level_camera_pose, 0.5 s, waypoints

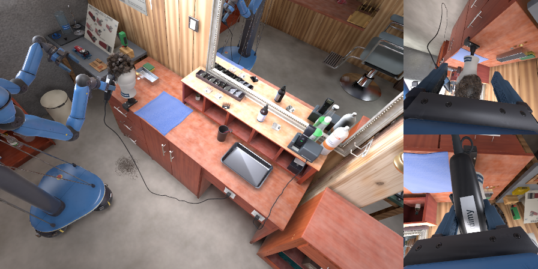R -530 1044 1055, 30 74 60, -90 2 43, 51. L -826 1049 1246, 74 64 -18, 24 0 97, 94. Base. Camera 2095, 6 83 56, 100 -7 0
R367761514530574560410502543051 L294762561574564482524500597094 B500500500

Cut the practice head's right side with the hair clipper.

R365772518534578552416499555042 L293762562
